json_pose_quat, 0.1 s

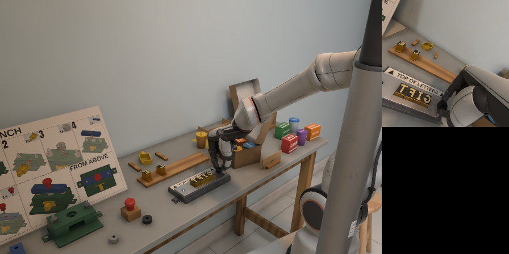R 497 27 49, 1 0 -100, 100 2 1, 8, tips 20 45 176, 22 88 178, 9 62 100, -14 57 90, -30 56 80. Base. Camera -329 593 649, 80 -44 -41, -48 -88 0
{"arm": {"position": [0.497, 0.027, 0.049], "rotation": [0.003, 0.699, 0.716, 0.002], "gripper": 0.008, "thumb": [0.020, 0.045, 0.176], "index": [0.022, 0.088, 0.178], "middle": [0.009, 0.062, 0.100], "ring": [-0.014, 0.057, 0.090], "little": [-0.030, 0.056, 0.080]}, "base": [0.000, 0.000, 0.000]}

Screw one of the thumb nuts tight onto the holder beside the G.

{"arm": {"position": [0.498, 0.027, 0.049], "rotation": [0.003, 0.735, 0.678, 0.001], "gripper": 0.000, "thumb": [0.024, 0.074, 0.166], "index": [0.027, 0.058, 0.167], "middle": [0.009, 0.062, 0.096], "ring": [-0.014, 0.058, 0.086], "little": [-0.029, 0.056, 0.077]}, "base": [0.000, 0.000, -0.001]}
